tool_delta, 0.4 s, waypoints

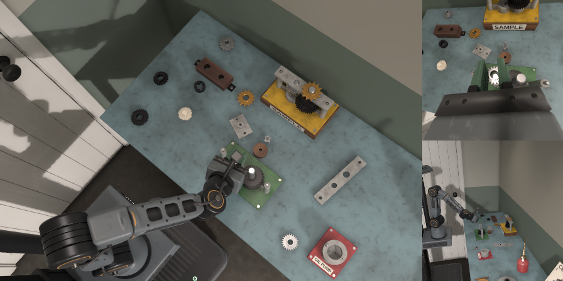R -35 1103 287, 39 52 76, 89 -1 -45, 21. Base. Camera 1251, -9 95 29, 100 10 0

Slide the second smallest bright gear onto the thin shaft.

R469500520500500500479 B500500500
